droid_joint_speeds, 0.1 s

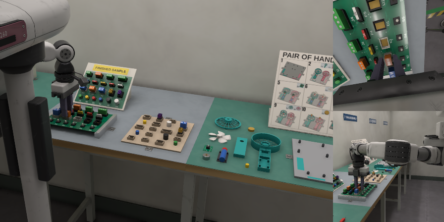R joints -67 99 90 118 82 86 42, 664 61 850, -1 1 -100, -100 4 1, 25. Torso joints 561. Camera -449 -550 1427, 89 19 -41, 23 -97 5

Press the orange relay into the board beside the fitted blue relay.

[0.00, 0.02, -0.03, -0.01, -0.03, 0.02, 0.01, 0.73, 0.000]
